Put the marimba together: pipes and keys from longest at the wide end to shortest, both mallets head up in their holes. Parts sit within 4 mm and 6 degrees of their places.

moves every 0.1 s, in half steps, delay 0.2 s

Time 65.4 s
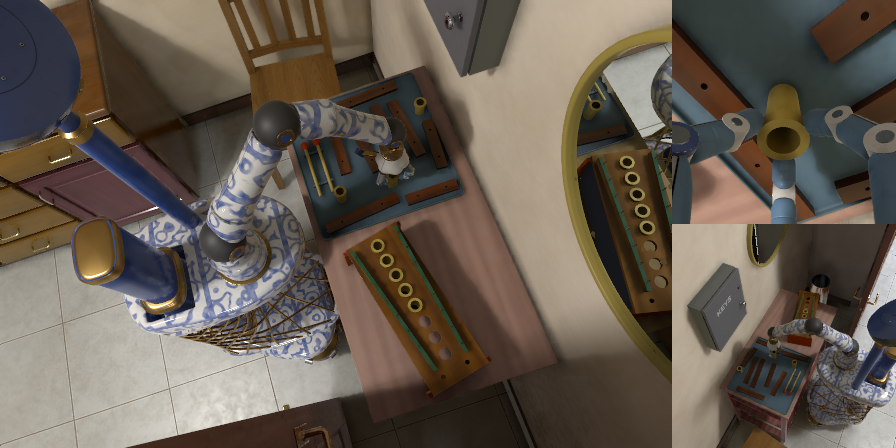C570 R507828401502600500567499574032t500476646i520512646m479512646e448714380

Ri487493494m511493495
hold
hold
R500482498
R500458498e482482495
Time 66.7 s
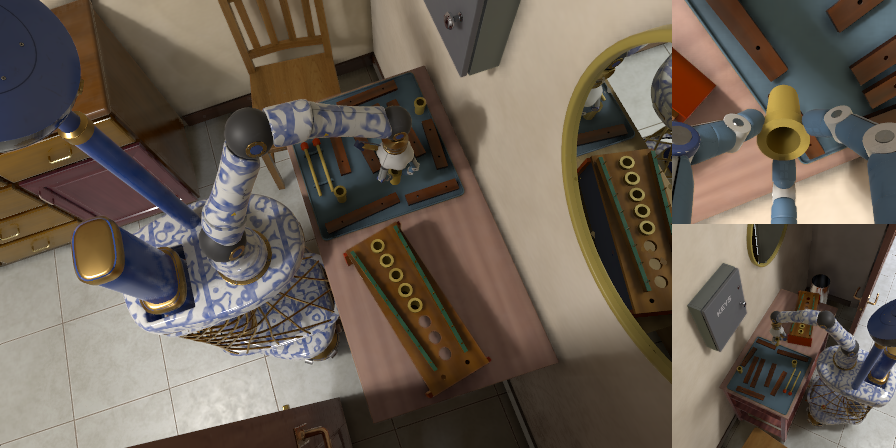C570 R510795386502600501567498574031t500476646i520511646m480512646e437700366

R516460397498522500500
R518468393498524500500
R518480391498522502500
R518486389498520502500
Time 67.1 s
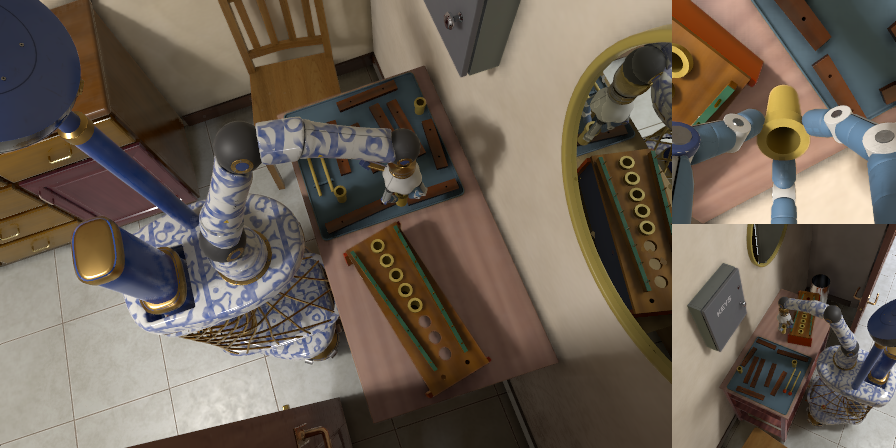C570 R512786367502600500576498565031t500476646i520511646m480512646e435697360

R518492389500518500500
R517496387500518500500
R518498389498516500500e525508482
R518498389498516498500e531512482
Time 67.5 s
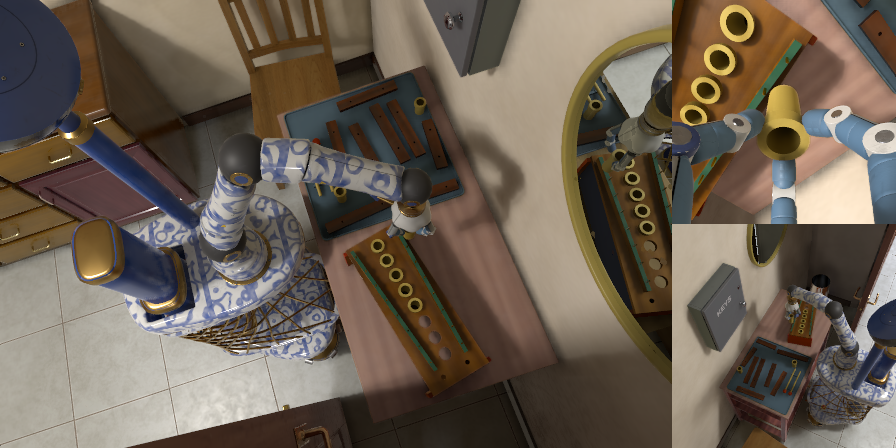C570 R516783343501600500585499552031t500476646i520511646m480512646e438696353

R518498389498516498500
R517498387498516500500
R516506389498520500500
R518518395498522500500
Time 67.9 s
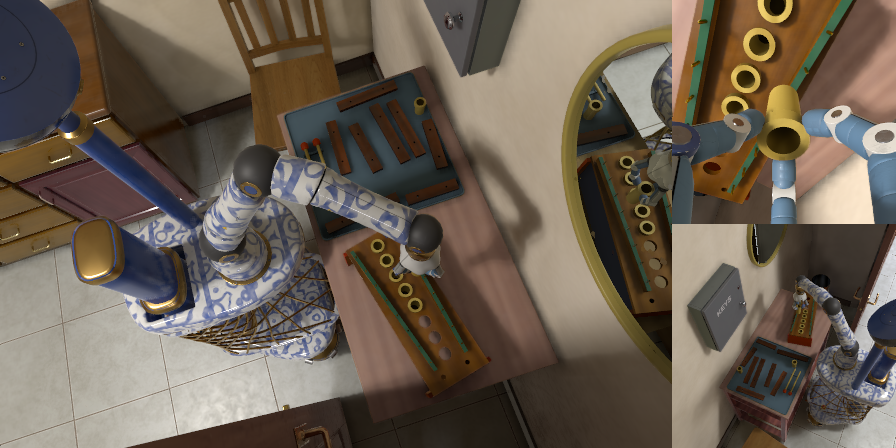C570 R520783319502600500591499542031t500476646i520511646m480512646e445699348

R515538409498514498500
R511556429500506498500
R505554456t500510496i488494495m511492495
R501540482
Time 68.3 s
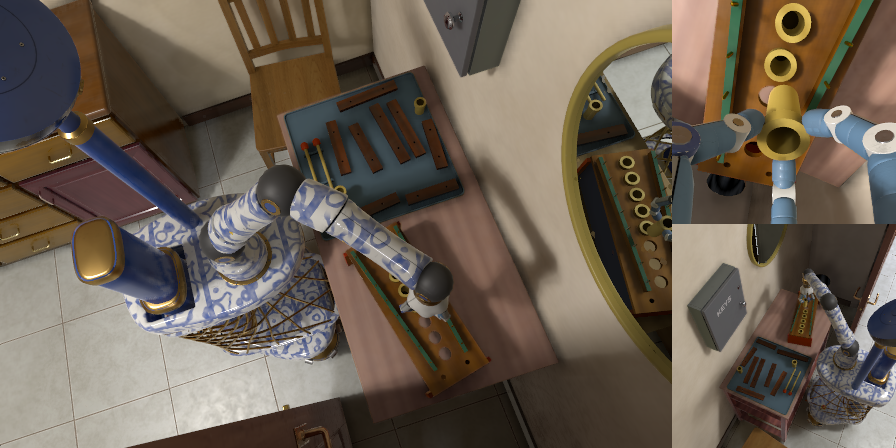C570 R523789298501600499595499530031t500476646i520511646m480512646e455704341

R498522498
hold
Rt500507497i493495497m507495497
hold
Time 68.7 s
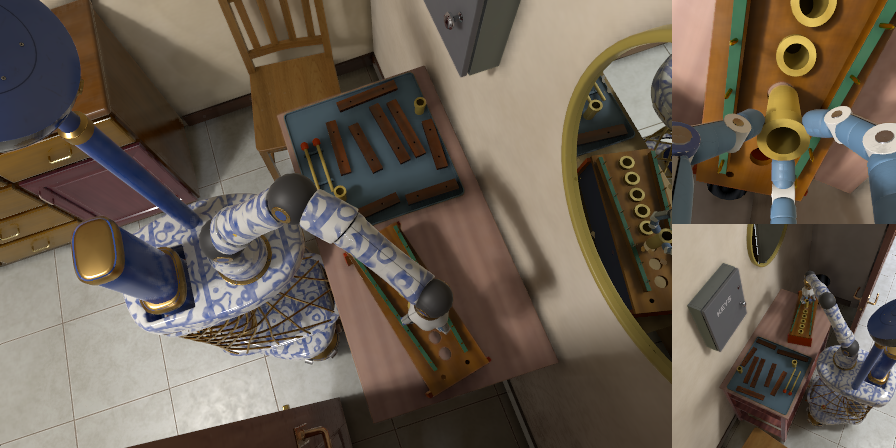C570 R523796294502600499595499530031t500476646i520512646m479511646e459708337

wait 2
R502504496498500500500
R502508494
R502510496498500500500
R500510500
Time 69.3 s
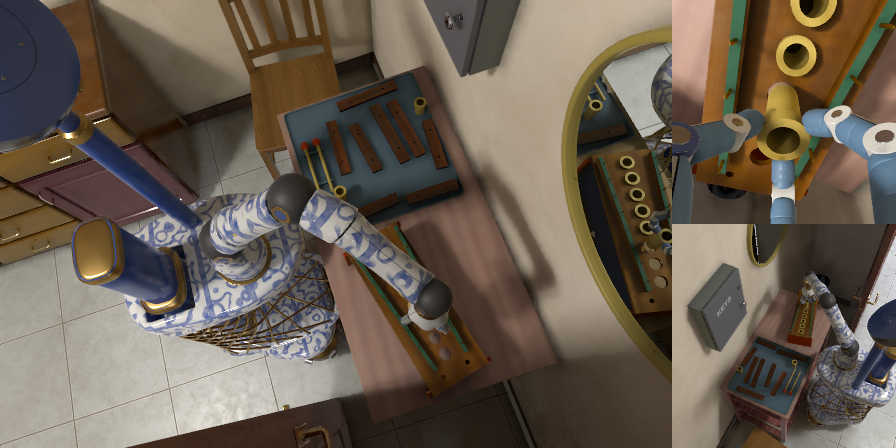C570 R524796294502600499595499530032t500476646i520511646m479512646e459708338

R500512502
R500518500
R500526498
R498532500
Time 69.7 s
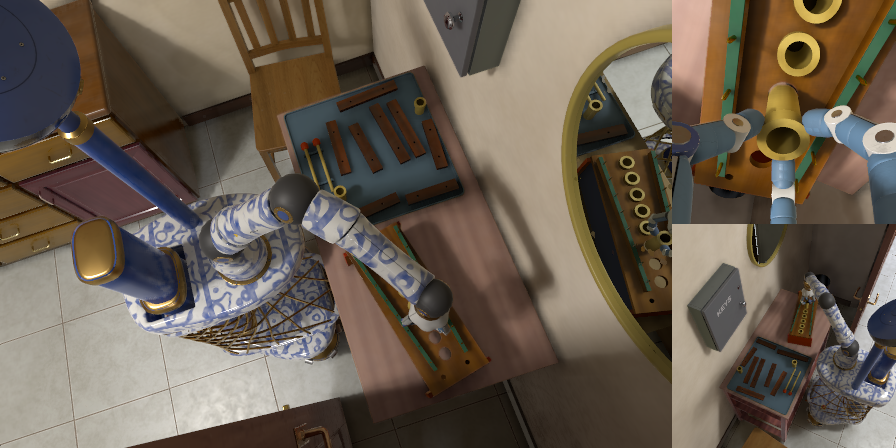C570 R524799293502600498595499530032t500476646i520511646m479512646e460709338

R498538500
R500542500e516516505
R500538500
R500530500
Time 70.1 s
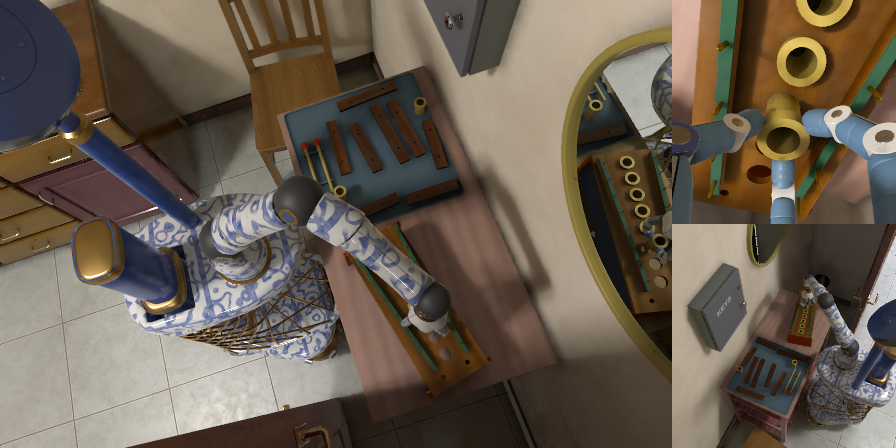C570 R524806293502600498595499530032t500476646i520511646m479512646e462711337

R498520500
R500512500
hold
hold
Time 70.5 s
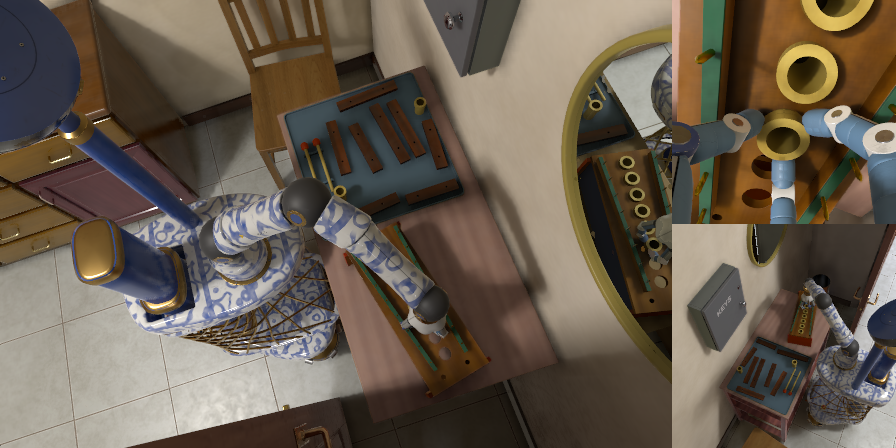C570 R524813293502600498595499530032t500476646i520511646m479512646e465714338

hold
Rt500504499i496498499m504498499
Rt500501500i499500500m501500500
Rt500499500i501500500m499500500
Rt500498500i501501500m499500500
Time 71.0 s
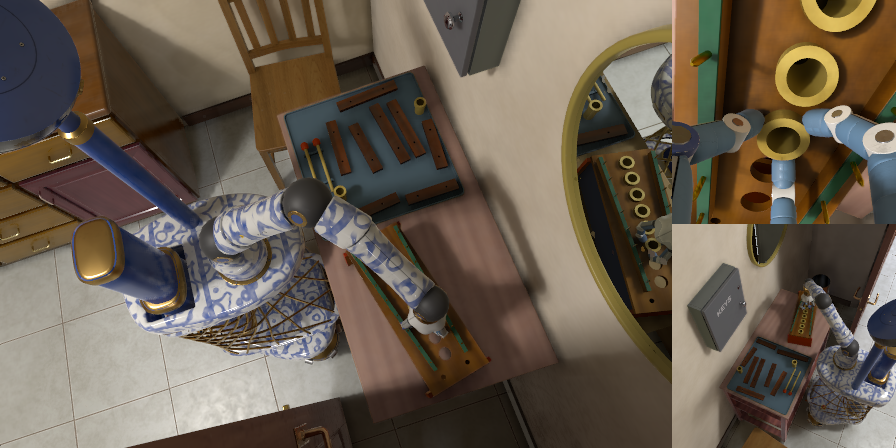C570 R524813293502600498595499530032t500476646i521512646m479512646e465714338

hold
hold
Rt500497500i504502500m496502500
R500498500
R498488502t500497500i504502500m497502500
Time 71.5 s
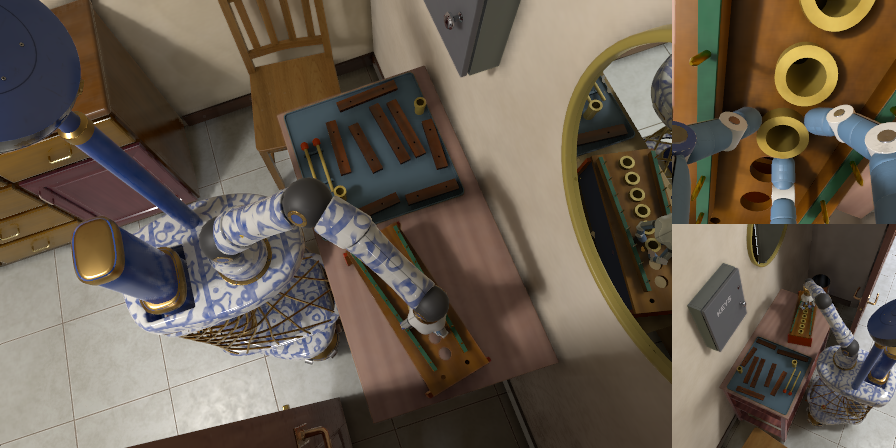C570 R524813293502600498595499530037t500473646i522513646m477513646e465714338

R498470504t500498500
R491454517t500497500i503502500m498502500
R477446542
R461452567
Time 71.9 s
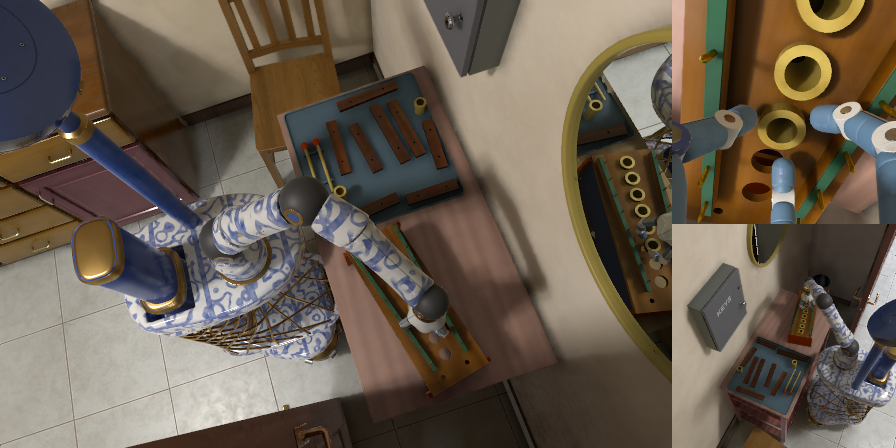C570 R523808295502600498595499530045t500469647i526515646m474515646e462711339

R449472586m499501500
R447492594
R445504596
R445508596502500502500
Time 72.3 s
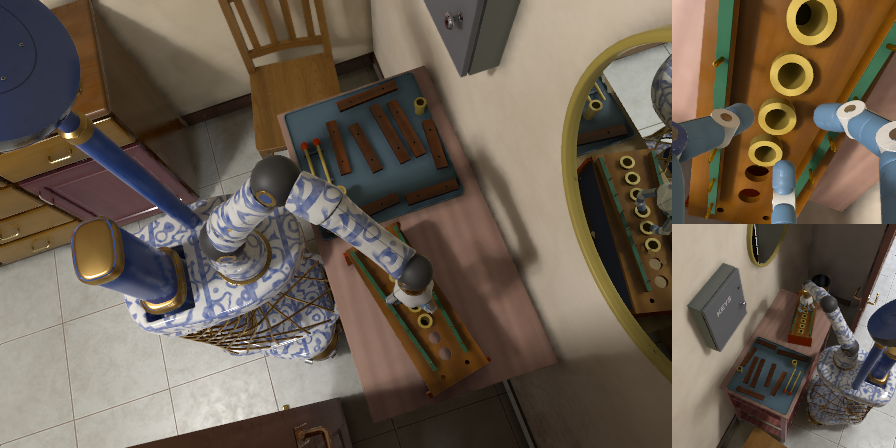C570 R515801309503600498595498530049t500468647i528516647m472516646e452703345

R445510596
R445510596e446480524
R445508596e448482520
R445508596502500502500
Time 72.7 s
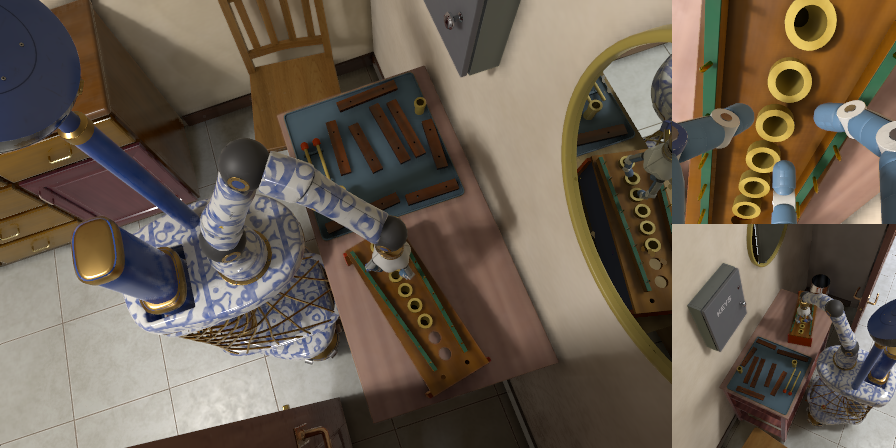C570 R503803330503600498595498530049t500468647i528516647m472516646e439696350

R445510596
R445510596
R445508596
R445508594
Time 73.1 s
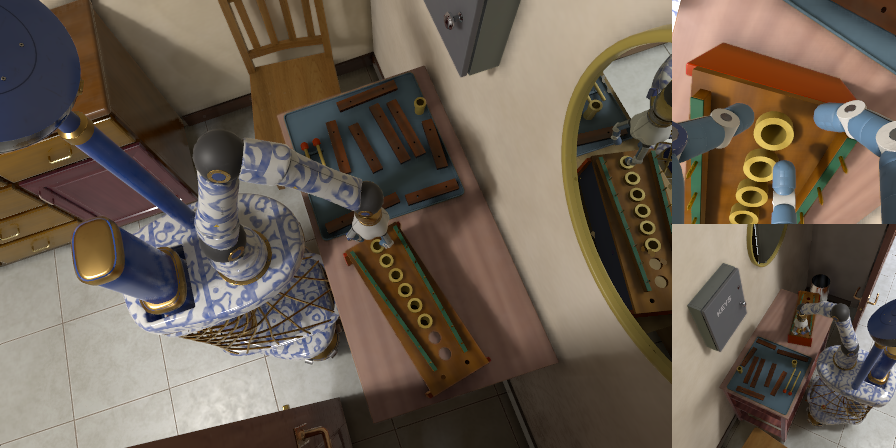C570 R489806354502600499595498530049t500468647i528516647m472516646e426692354

R447510596
R447516594504500502500
R447524592
R452540583
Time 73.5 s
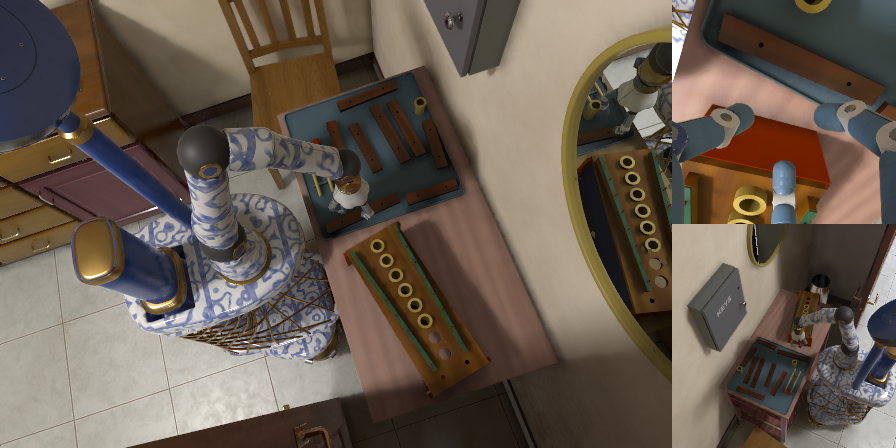C570 R479808372502600499595498531049t500468647i528516647m472516646e421691355

R461558567
R475562544
R488550521
R496530506
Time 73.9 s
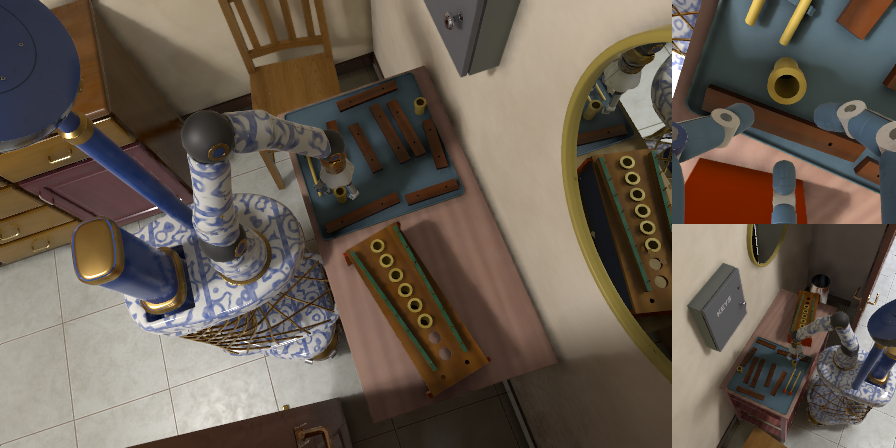C570 R470818389501600500595499531049t500468647i528516647m472516647e421693364

R500512500
hold
R500500498
hold
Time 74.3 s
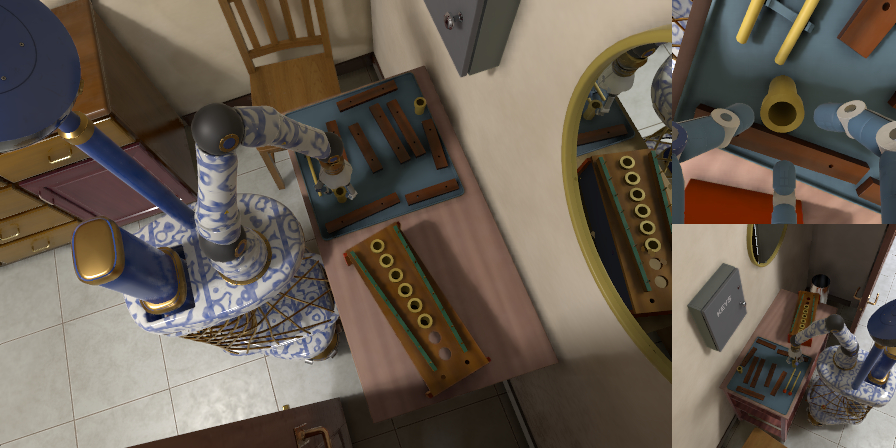C570 R469823390501600500595499531049t500468647i528516647m472516647e424696369

R500508500
R498522500
R498532500500498498500e512514523
R500530500
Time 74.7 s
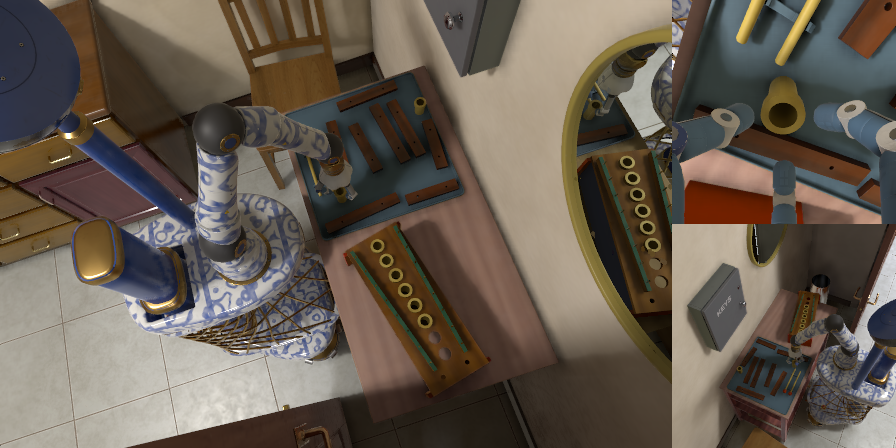C570 R469825390501600500595499531049t500468647i528516647m472516646e425696370

R500522500500500500500t500505500i496498500m504497500
R500514500
R500506500t500505500i496498500
R500502500t500501500i499499500m501499500
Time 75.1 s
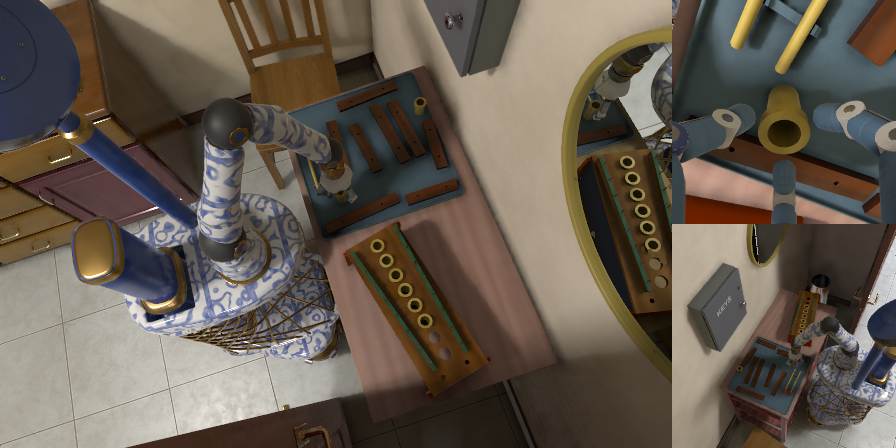C570 R469830390501600500595499531045t500470647i527515647m474515647e428699374

Rt500504499i494497498m506497498
Rt500502500i498499500m502499500
Rt500504500i496498500m504498500
R500500500t500501500i500500501m500500501
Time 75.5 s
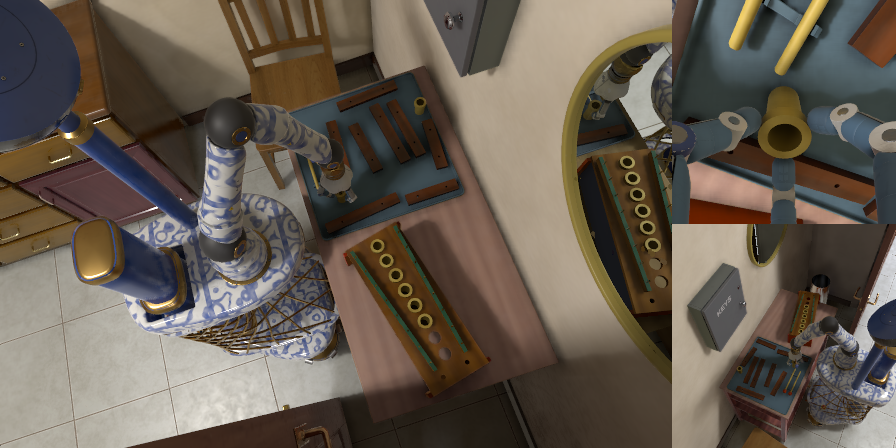C570 R469831390501600500595499531035t500474646i522513646m478512646e428700374

Rt500504498i495497498m505497498
Rt500507497i490494496m509495496
Rt500508497i488493495m511494495
hold
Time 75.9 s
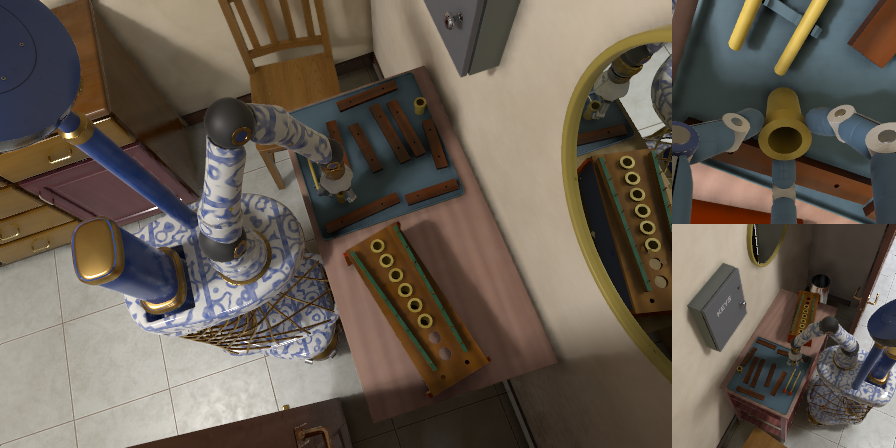C570 R469831390501600500595499531033t500476646i522513646m479512646e428700374

Rt500505498i492495496m507496497
hold
hold
R500482500i492496497m507497497
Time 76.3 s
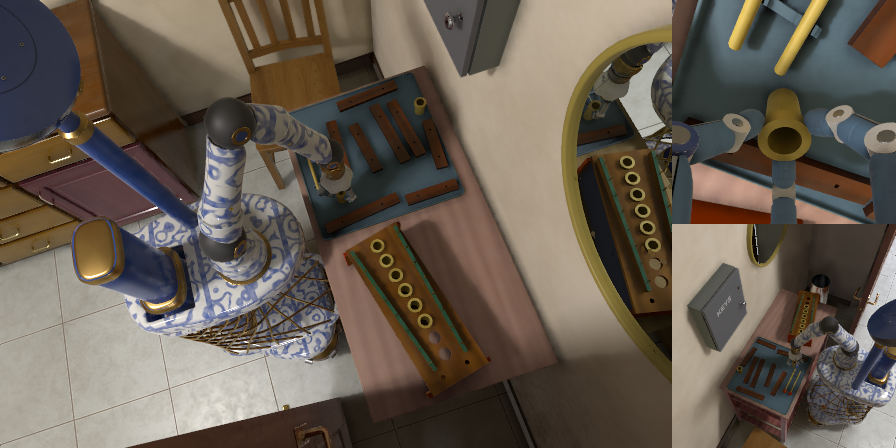C570 R469831390501600500595499531032t500476646i521512646m480511646e428700375

R500460498
R505432490
R511414483
R521408467t500507498i491495496m508496497
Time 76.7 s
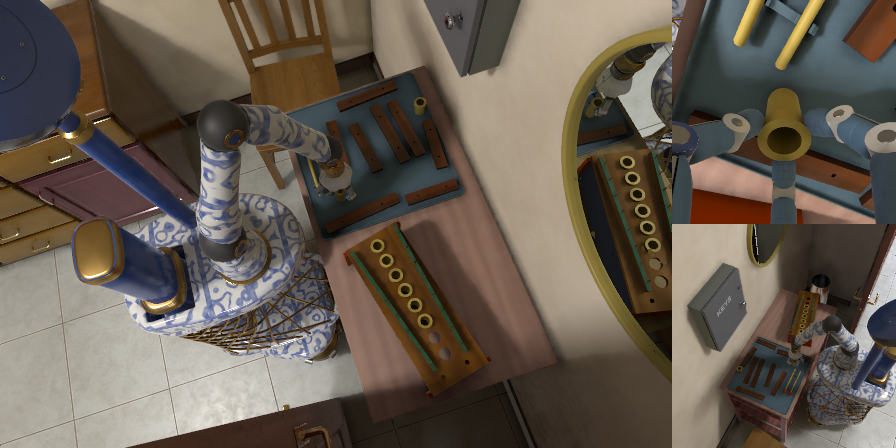C570 R469823390501600501595498531032t500476646i521512646m480512646e424696369

R528410452t500508497i489494495m509495496
R537422435t500509496i488493494m511494495
R544434423
R550450418t500508497
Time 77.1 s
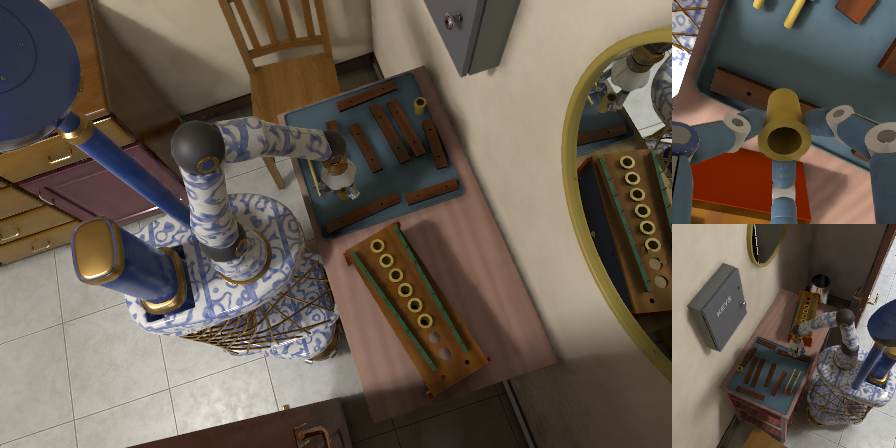C570 R473806382502600501595498531032t500476646i521512646m480512646e418691357

R553462412i488494495
R553472408498500498500
R553480406
R555486404
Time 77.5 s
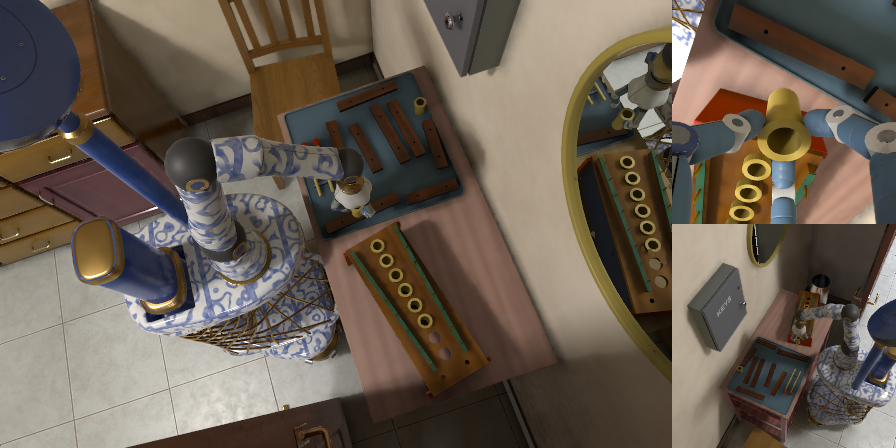C570 R484796363501600501595498531031t500476646i521512645m480511645e417689348

R557492404
R555494406e549514520
R555496406e553518516
R555496406e560522509
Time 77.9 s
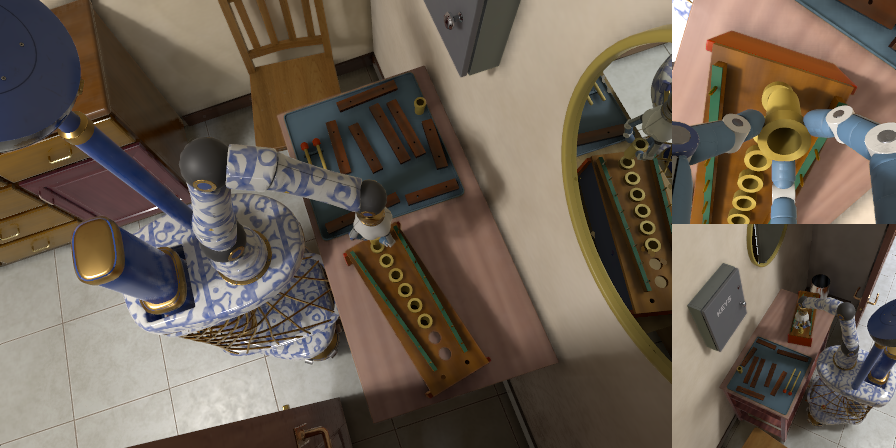C570 R496793343502600501595498531031t500476646i520512645m480511645e423690349

R555496404e562524499
R555494404498500498500e565526491
R553494404e565530483
R553496406500500498500e566534475
